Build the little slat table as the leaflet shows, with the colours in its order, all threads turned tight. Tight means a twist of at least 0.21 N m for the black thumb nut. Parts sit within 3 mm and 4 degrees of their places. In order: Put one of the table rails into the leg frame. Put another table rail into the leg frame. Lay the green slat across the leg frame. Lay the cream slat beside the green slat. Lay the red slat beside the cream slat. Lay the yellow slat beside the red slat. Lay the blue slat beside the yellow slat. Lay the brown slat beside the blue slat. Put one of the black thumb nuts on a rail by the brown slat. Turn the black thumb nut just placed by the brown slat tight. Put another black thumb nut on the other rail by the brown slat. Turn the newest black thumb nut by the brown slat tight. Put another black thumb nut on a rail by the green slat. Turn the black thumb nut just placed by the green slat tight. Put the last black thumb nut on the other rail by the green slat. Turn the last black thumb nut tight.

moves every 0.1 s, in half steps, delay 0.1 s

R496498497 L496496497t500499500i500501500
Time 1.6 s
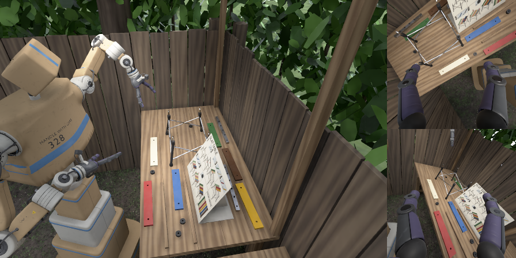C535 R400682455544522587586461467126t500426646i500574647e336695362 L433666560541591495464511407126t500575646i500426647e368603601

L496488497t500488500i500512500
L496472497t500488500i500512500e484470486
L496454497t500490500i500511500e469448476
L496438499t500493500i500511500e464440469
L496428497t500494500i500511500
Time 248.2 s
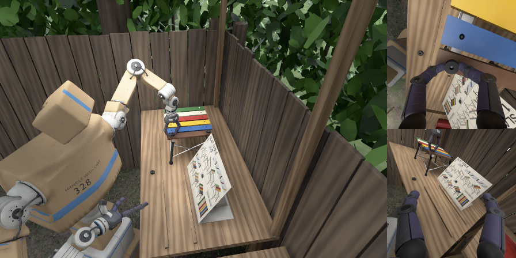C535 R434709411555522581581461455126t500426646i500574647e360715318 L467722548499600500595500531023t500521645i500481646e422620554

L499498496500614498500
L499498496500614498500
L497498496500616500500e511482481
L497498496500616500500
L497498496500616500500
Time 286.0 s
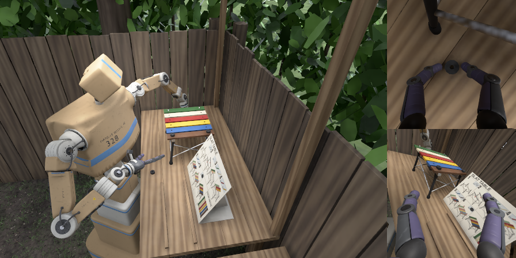C535 R445709482555522580580461455126t500426646i500574647e370716390 L496777646530591472432500427036t500527646i500474646e443672635

Lt500496500i500504500
Lt500496500i500504500
Lt500496500i500504500
Lt500499500i500501500
Lt500497499i500505498
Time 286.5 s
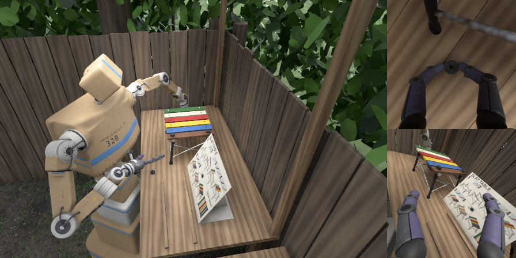C535 R445709482555522580580461455126t500426646i500574647e370716390 L496777646530591472432500427027t500522646i500478647e443672635

Lt500493498i500512496
Lt500490496i500516494
Li500515495
Lt500490496
Lt500490497i500515495
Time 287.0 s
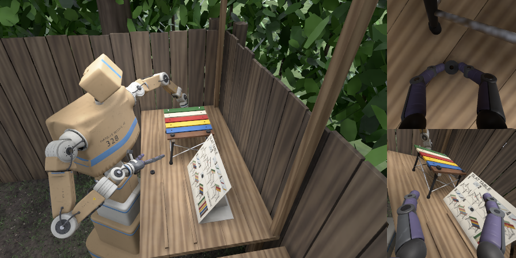C535 R445709482555522580580461455126t500426646i500574647e370716390 L496777646530591472432500427024t500521645i500480646e443672635

hold
hold
L496482499
L496466501
L494448503
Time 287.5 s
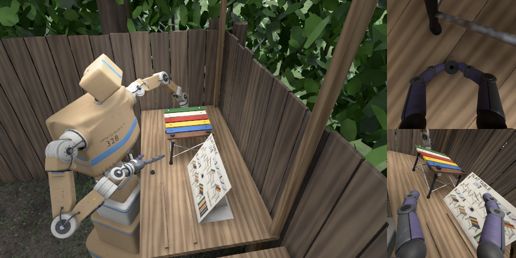C535 R445709482555522580580461455126t500426646i500574647e370716390 L495774646530591472432500427024t500521645i500480646e442669636

L491436507
L484426516
L479420523500502500500
L471410535498506500500
L468406542498512500500
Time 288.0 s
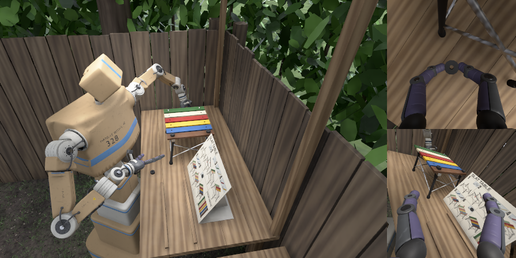C535 R445709482555522580580461455126t500426646i500574647e370716390 L492756651530591471431500428024t500521645i500480646e432658639

L474398547498516500500
L487398541498518500500
R498498498 L514402520498516500500
L539412493498514500500
L553422465
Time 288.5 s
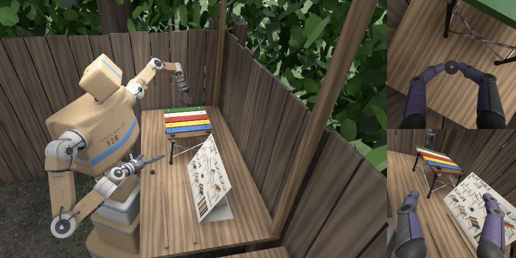C535 R445709482556522580580461455126t500426646i500574647e370716390 L492731659526591467421500438024t500521645i500480646e437648637

L555426447
L555428435500498500500
L552428426
L544440423502496500500
L540450423
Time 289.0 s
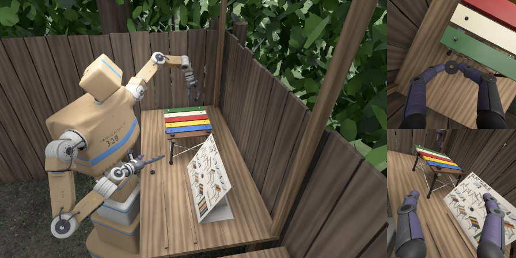C535 R445709482556522580580461455126t500426646i500574647e370716390 L507714642525591468422500438024t500521645i500480646e440636632

L531476435
L521504450
L512520471
L504518488
L499510496
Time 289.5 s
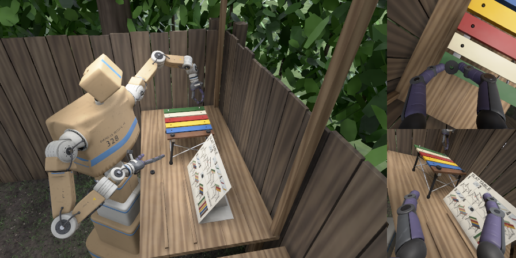C535 R445709482555522580580461455126t500426646i500574647e370716390 L512714631526591468422500437024t500521645i500480646e441636631

hold
hold
L496496499500498500500
hold
hold
hold
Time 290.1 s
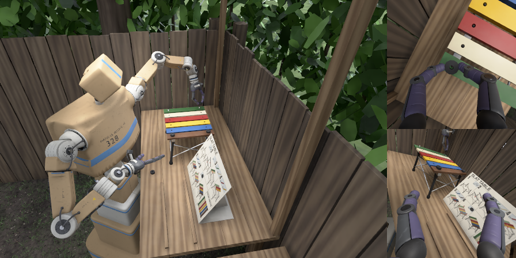C535 R445709482555522580580461455126t500426646i500574647e370716390 L512715631526591468423500437024t500521645i500480646e441637632

hold
L496496497
L494496497
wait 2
L496498499
L496500499
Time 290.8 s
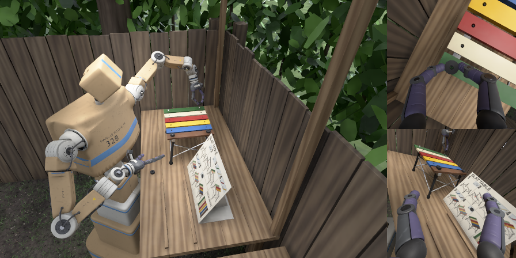C535 R445709482555522580580461455126t500426646i500574647e370716390 L512715631526591468423500437024t500521645i500480646e441637632

L496504499
L496506497
L496506497
L496506497
L494506497
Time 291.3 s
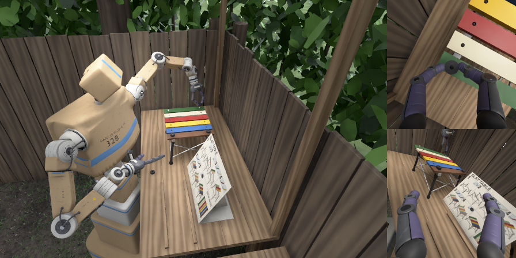C535 R445709482555522580580461455126t500426646i500574647e370716390 L512717631526591468423500437024t500521645i500480646e441638632

L494504499
L496504499
L498506498
L496508497
L496508499
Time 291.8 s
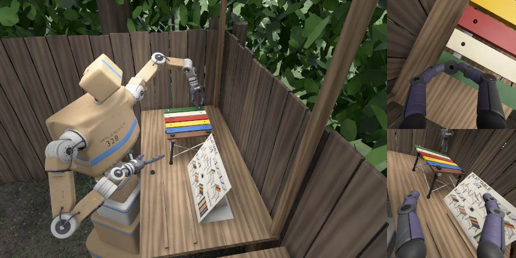C535 R445709482555522580580461455126t500426646i500574647e370716390 L512720631526591468423500437024t500521645i500480646e441640633

L496506499
L496506497
L496506497
hold
hold
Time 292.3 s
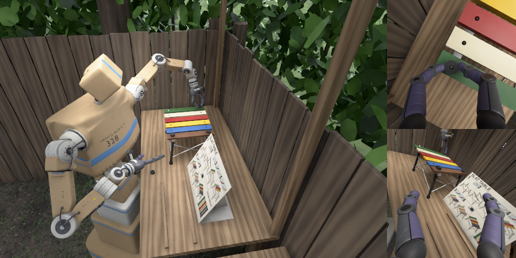C535 R445709482555522580580461455126t500426646i500574647e370716390 L512722631526591468423500437024t500521645i500480646e441641633

Lt500491497i500512496
Lt500496499i500505499
Lt500501500i500499500
Lt500503500i500498500
Lt500505500i500496500
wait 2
Lt500501500i500498500
Lt500501500
